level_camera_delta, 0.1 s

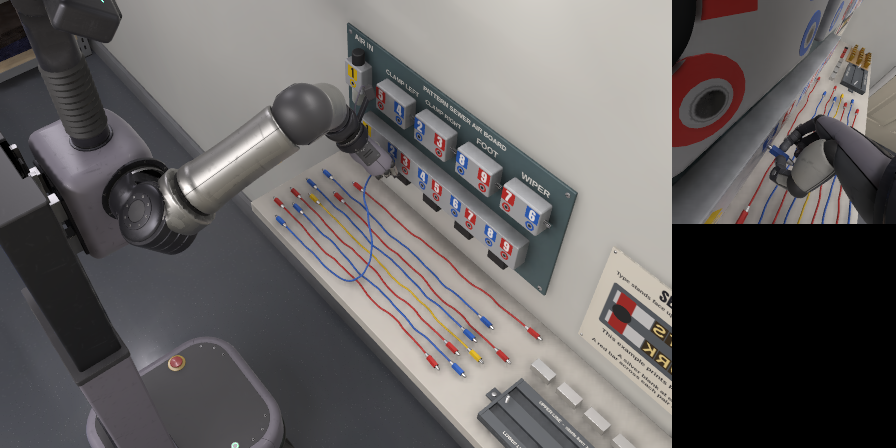R 60 1127 1072, 20 85 50, 63 28 -72, 1, tips 12 29 90, 15 47 91, 5 38 53, -9 36 47. Base. Camera 1269, -3 77 63, 100 4 0

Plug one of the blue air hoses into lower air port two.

R503496505508500504499t506520487i505481484m500500500r500500500 B500500500
